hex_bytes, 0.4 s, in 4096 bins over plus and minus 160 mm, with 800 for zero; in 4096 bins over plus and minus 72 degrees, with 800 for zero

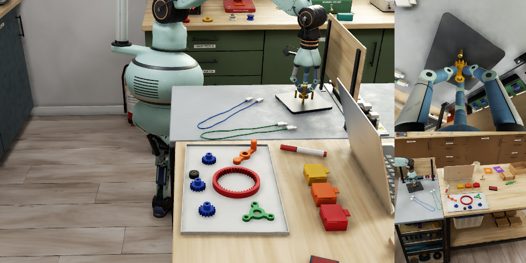R 378 683 1557, 0 100 -6, 96 2 27, 11, tips 0 -14 146, 12 6 147, -11 6 146. Base. Camera 1621, 0 48 88, 100 0 0

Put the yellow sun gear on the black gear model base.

802802879800800800FFF800800800800800800800800800800800800
